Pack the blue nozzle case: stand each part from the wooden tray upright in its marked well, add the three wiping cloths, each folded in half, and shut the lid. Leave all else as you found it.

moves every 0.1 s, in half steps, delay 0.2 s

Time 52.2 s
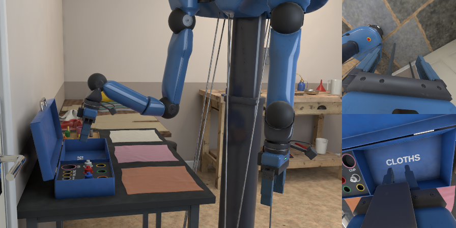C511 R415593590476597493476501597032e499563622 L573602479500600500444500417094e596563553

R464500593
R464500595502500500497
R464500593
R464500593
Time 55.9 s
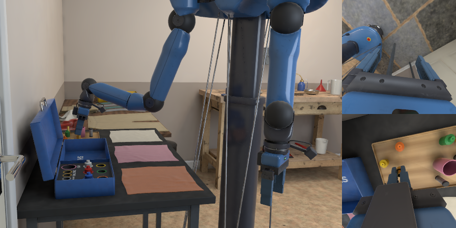C511 R393602655476597494477500597011e483559635 L573602479500600500444500417094e596563553

R512438448
R518462420
R522482406
R523490401
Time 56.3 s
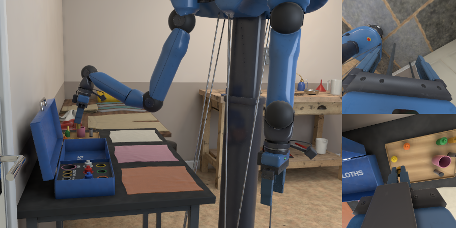C511 R395588646476597495477500597011e482559634 L573602479500600500444500417094e596563553

R523496401
R521498404
R519500402
R521500402
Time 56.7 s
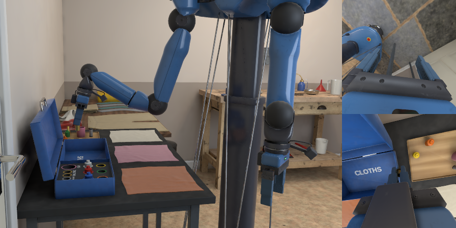C511 R400586625476597495477499597011e487561627 L573602479500600500444500417094e596563553

R521500402
R519498402
R521498402
R521500402
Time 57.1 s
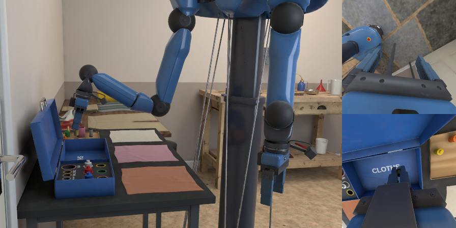C511 R404586603476597495477499597011e489562622 L573602479500600500444500417094e596563553

R519500402
R519498402
R521498404
R521498402
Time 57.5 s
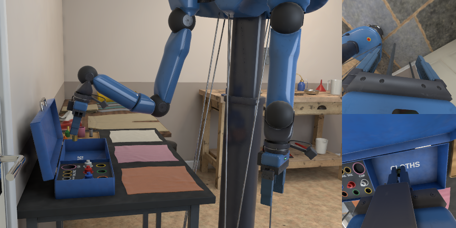C511 R408586581476597495477499597011e489561616 L573602479500600500444500417094e596563553

R521498402
R521500402
R519500402
R517500402
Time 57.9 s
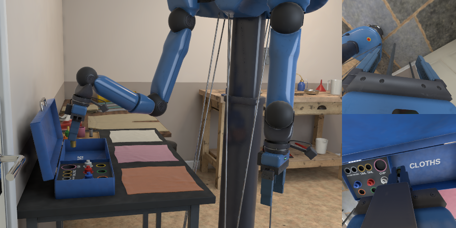C511 R413586558476597495477499597011e486559608 L573602479500600500444500417094e596563553

R515502404
R512502409
R509504418498500500500
R507510428
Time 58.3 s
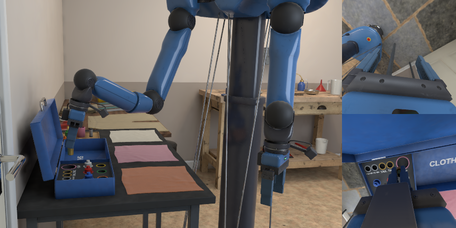C511 R416587537476597495477499597011e483555597 L573602479500600500444500417094e596563553

R504522449
R501534469
R500538488
R502532498
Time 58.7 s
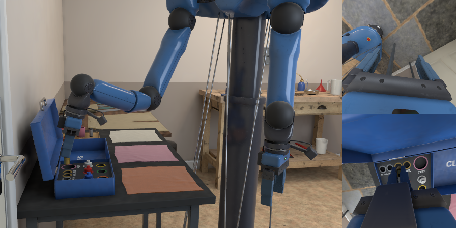C511 R418591523476597495477499597011e480550588 L573602479500600500444500417094e596563553

R502522502
R500512502
hold
hold
